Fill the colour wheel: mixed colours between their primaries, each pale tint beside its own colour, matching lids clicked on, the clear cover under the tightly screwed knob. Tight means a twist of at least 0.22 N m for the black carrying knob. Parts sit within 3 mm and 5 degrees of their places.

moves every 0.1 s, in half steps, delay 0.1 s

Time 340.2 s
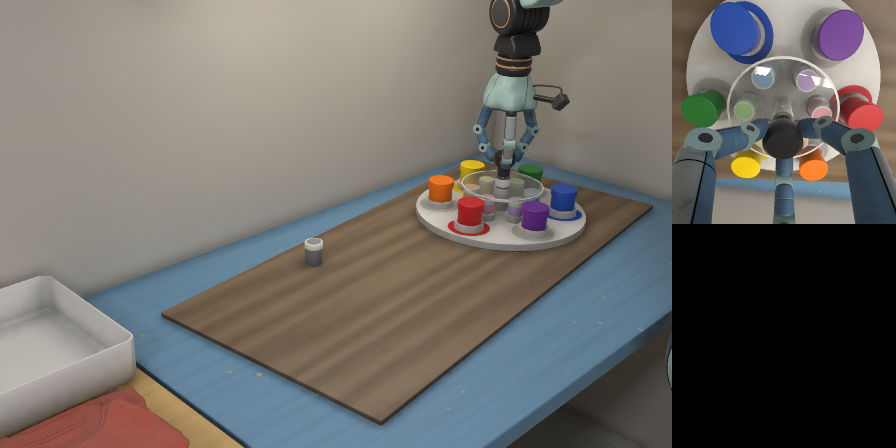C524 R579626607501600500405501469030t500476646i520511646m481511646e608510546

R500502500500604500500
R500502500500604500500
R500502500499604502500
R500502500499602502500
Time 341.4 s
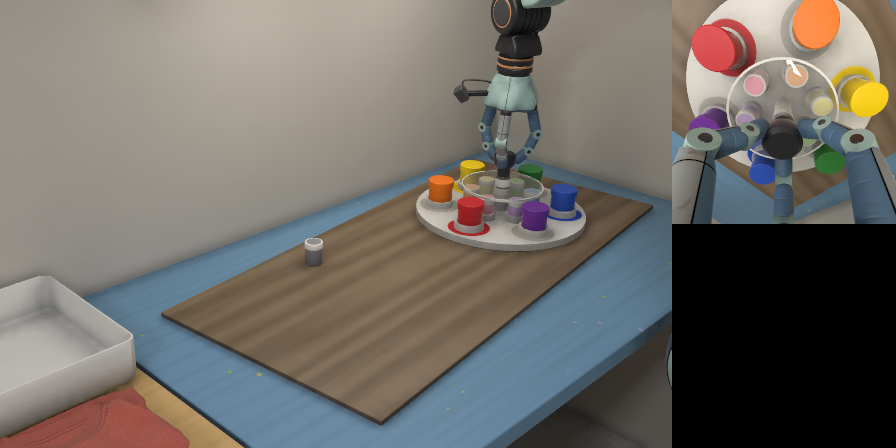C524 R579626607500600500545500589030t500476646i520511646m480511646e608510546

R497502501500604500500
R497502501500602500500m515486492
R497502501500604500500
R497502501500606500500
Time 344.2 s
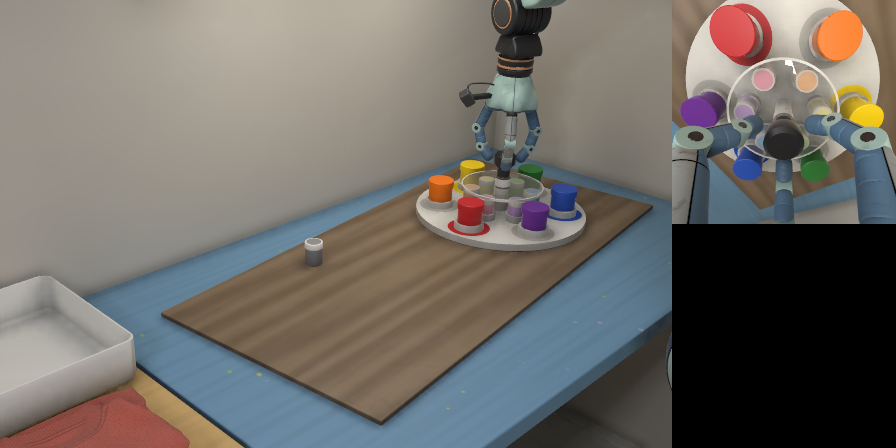C524 R579627607500600500502500600047t500469646i527516646m473516646e608510546

R500500500500396500500
R500500500500398500500
R500500500500398500500
R498500499500396500500
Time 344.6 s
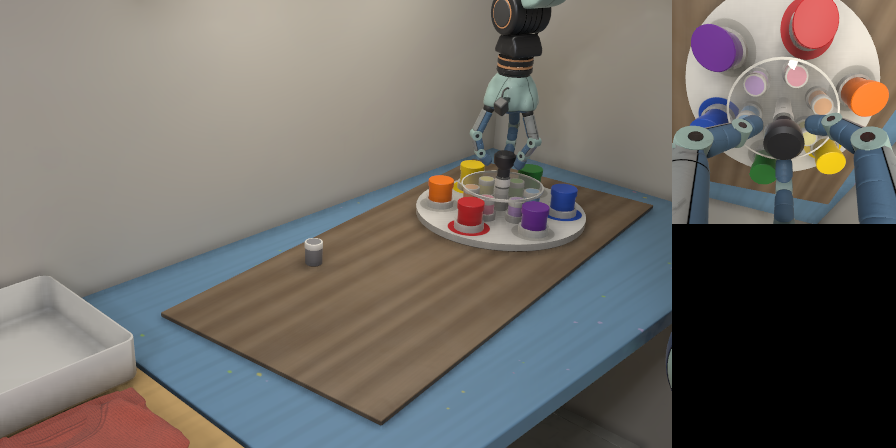C524 R579627607500600500431500572047t500469646i527516646m473516646e608510546

R500500500500394500500
R500500500501396498500
R499500502503396499500
R499500502502398501500
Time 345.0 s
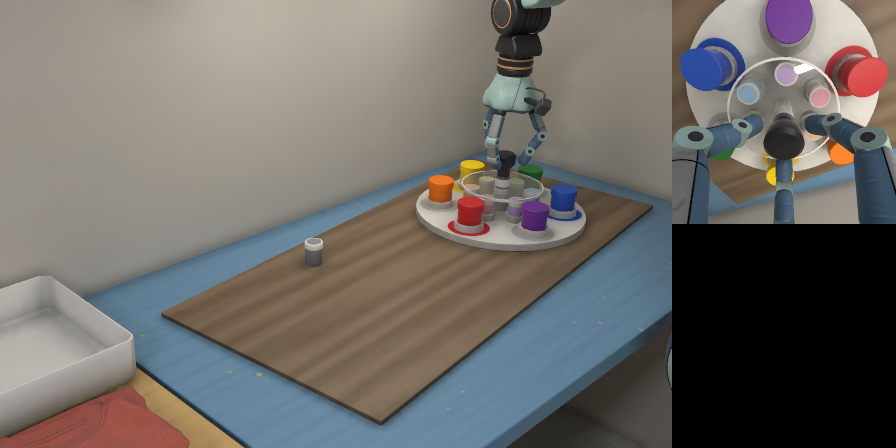C524 R579627607500600500400500501047t500469646i527516646m473516646e608510546

R500500500500398500500
R500500500500396500500
R500500500501396498500
R500500500501396498500t500505499i492495498m508495498
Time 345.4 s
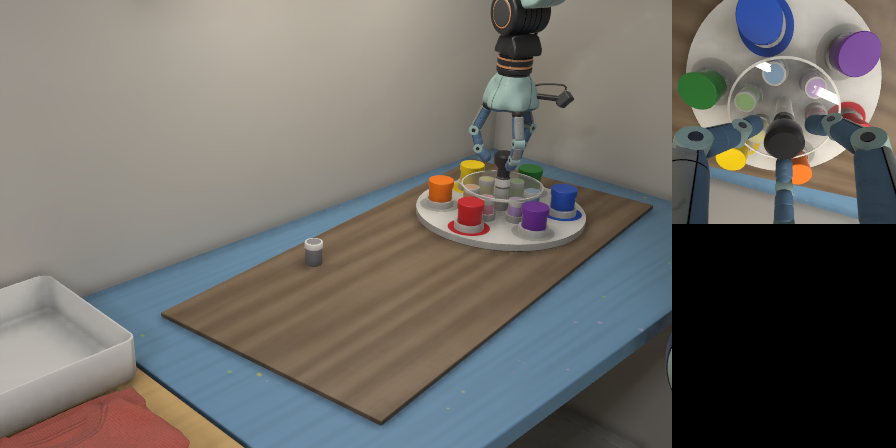C524 R579627607500600500428500430047t500469646i527516646m473516646e608510546

R500500500500396500500t500503500i497498500m503498500
R500500500502398501500t500503501i497498501m503498501
R500500500502404501500t500502501i498499501m502499501
R500498500500438500500t500504501i501501501m503498501
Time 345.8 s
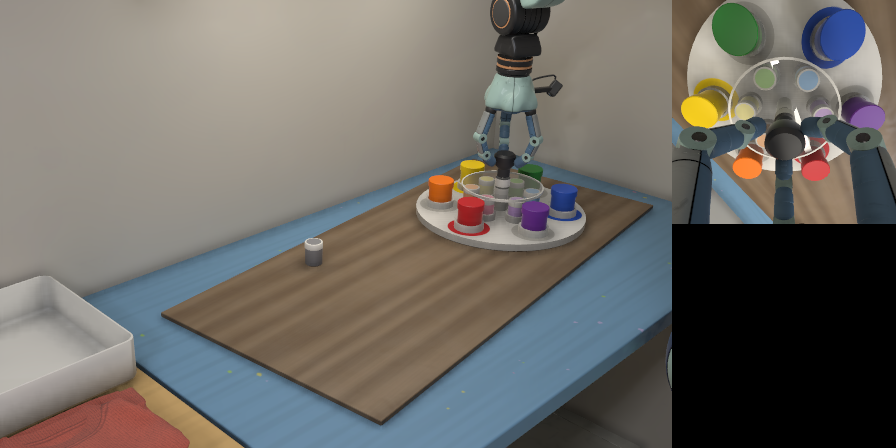C524 R579627607500600500499500400039t500472646i524514646m477513646e608510546

Rt500502499i497498499m502499499
R500500500t500511496i486492494m513492494
Rt500515494i480488491m518490491
R500500500500508500500i482490492
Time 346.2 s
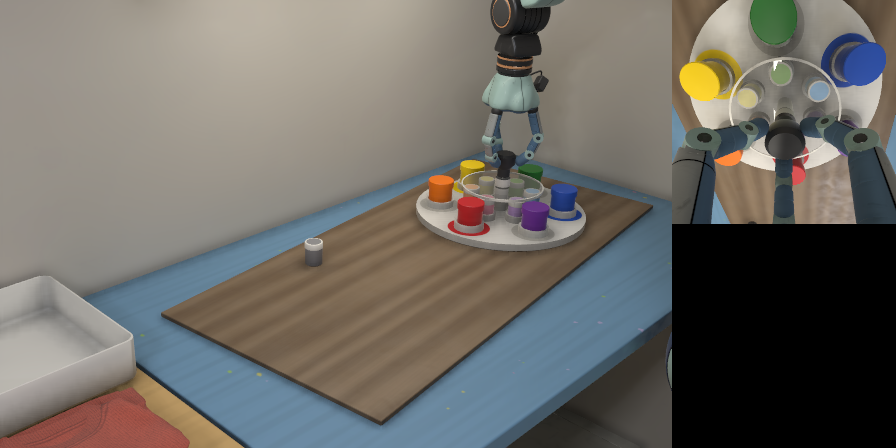C524 R579627607500600500526500403033t500475646i521512646m479512646e608510546

R500500500500544500500t500514494i481489491m518490491
R500500500500582500500i481490491
R498500499500600500500i481490490
R498500499500602500500t500515493i479489489m519489490
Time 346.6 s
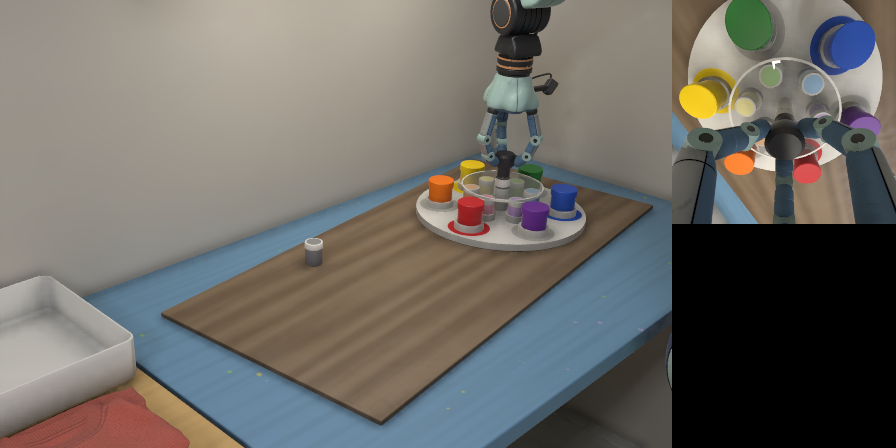C524 R579627607500600500493500400031t500477646i521511646m480512646e608510546

R500500500499606502500t500516493i478489488m520488489
R500500500499604502500
R498500499498604499500i478490489m519488490
R498500499498604499500t500515493
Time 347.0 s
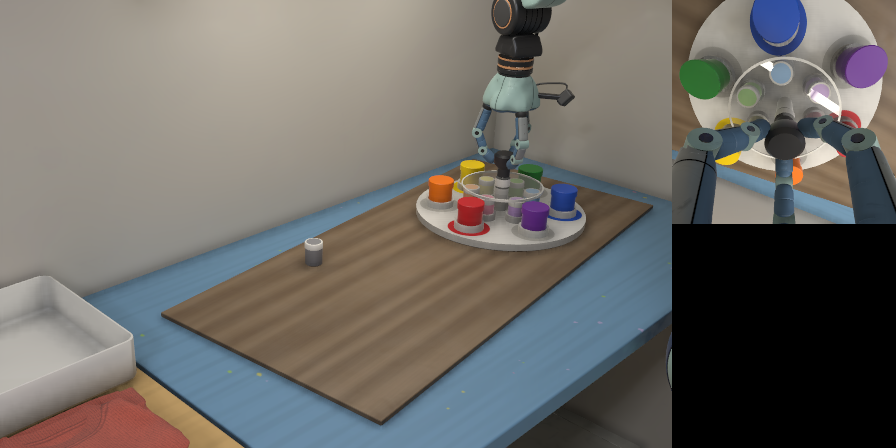C524 R579627607500600500418500442030t500477646i521511646m480511646e608510546

R498500499499604502500
R497500501499604502500t500515494i479490490m518489491
R497500501500604500500
R497500501500604500500
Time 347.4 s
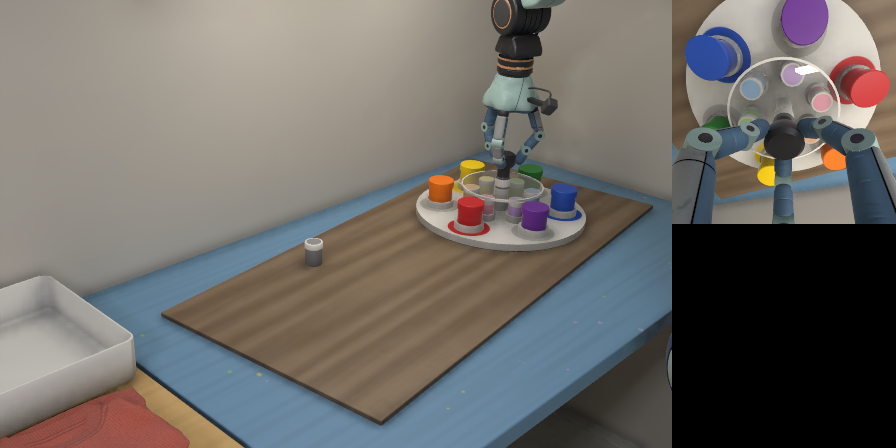C524 R579627607500600500400500507030t500476646i520511646m480511646e608510546

R497500501499604502500
R499500502499604502500t500514494i481491491m518491491
R499500502500602500500i482492491
R499500502500604500500t500513494i483492491m517492492
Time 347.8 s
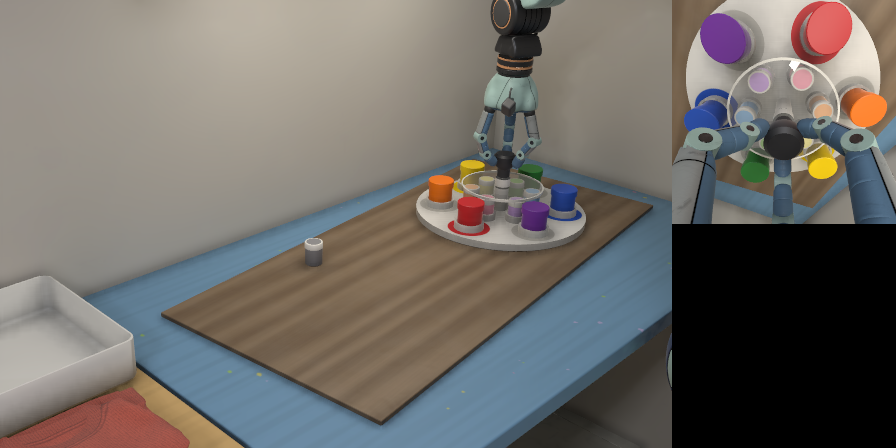C524 R579627607500600500435500576031t500476646i520511646m480510646e608510546

R499500502500604500500m516492492
R499500502499604502500
R499500502499604502500t500514494i482492491m517491492
R499500502500606500500t500515494i481491490m519490491
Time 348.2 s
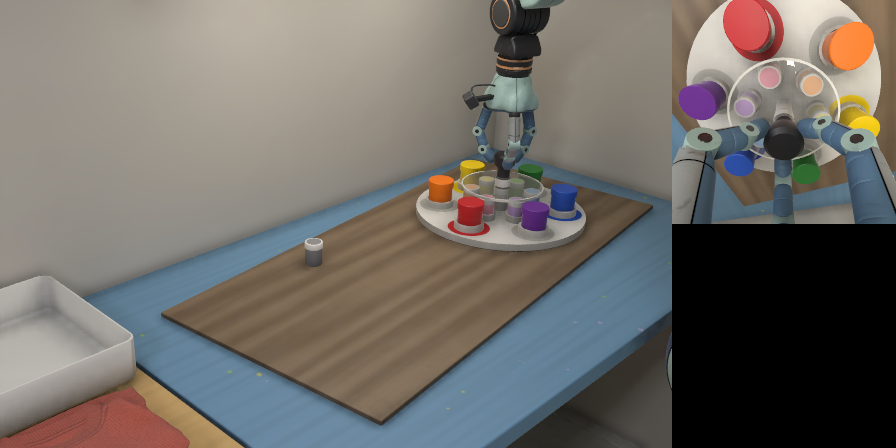C524 R579627607500600500507500600031t500476646i520511646m480511646e608510546

R499500502500602500500
R499500502500604500500
R500500500500606500500
R500500500500602500500
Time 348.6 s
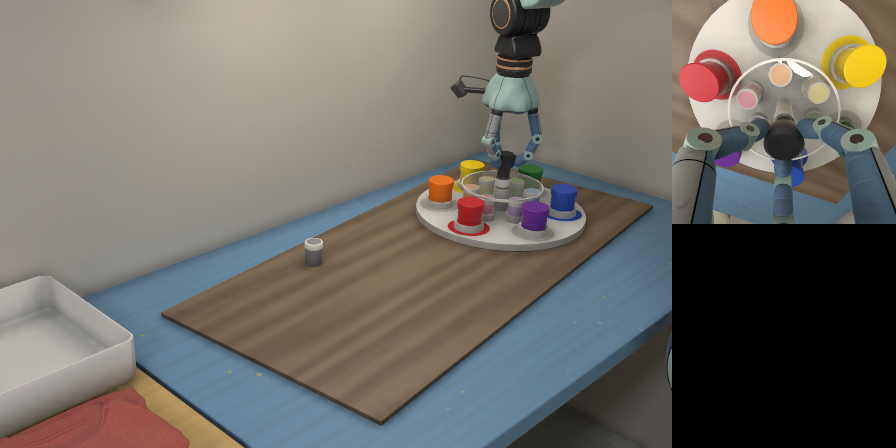C524 R579627607500600500577500564031t500476646i520511646m479511646e608510547

R500500500500604500500
R500500500500602500500
R500500500500602500500
R500500500500604500500t500510496i486493493m513492494
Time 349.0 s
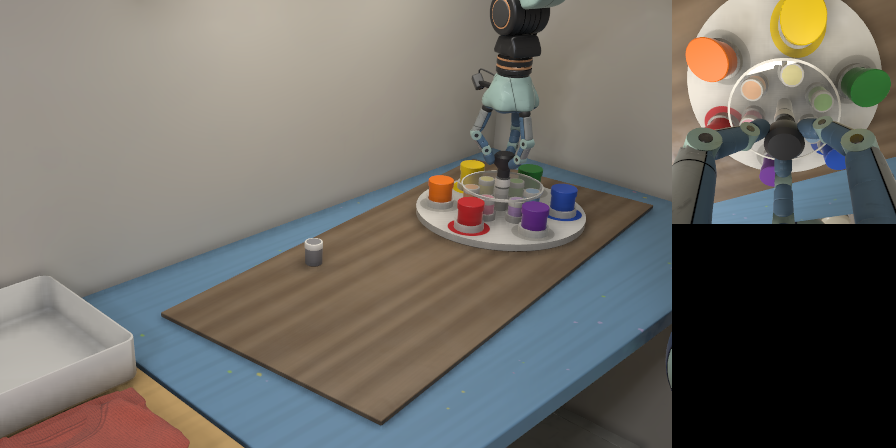C524 R579627607500600500600500491030t500476646i520511646m480511646e608510546

R500500500500604500500t500503499i495498498m505497498
R500500500500598500500t500499500i501500500m499500500
R500500500500560500500t500497500i502501500m497501500
R500500500500520500500t500495500i504502500m496502500
